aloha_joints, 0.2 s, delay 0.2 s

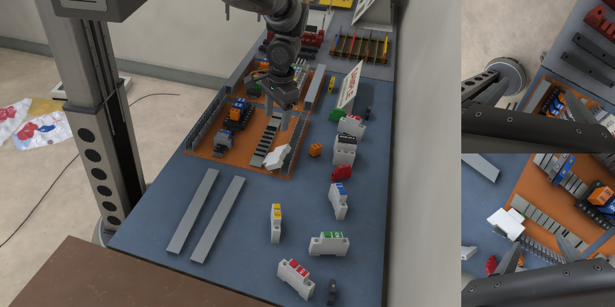R joints 88 7 -125 88 -55 -1 -49, 505 -96 110, 0 0 -100, -64 76 0, 69. L joints 98 79 -128 129 -66 -17 -126, 300 460 172, 0 0 -100, 99 14 0, 110. Torso joints 924. Base. Camera 558 -937 712, -16 73 -66, 98 22 1
[1.718, 1.378, -2.226, 2.258, -1.146, -0.289, -2.191, 1.00, 1.537, 0.120, -2.177, 1.535, -0.959, -0.017, -0.850, 0.63, 0.924, 0.000, 0.000, 0.000]

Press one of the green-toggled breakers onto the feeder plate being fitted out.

[1.719, 1.378, -2.226, 2.259, -1.147, -0.290, -2.190, 1.00, 1.489, 0.298, -2.092, 1.625, -0.963, -0.138, -0.456, 0.87, 0.924, 0.000, 0.000, 0.000]
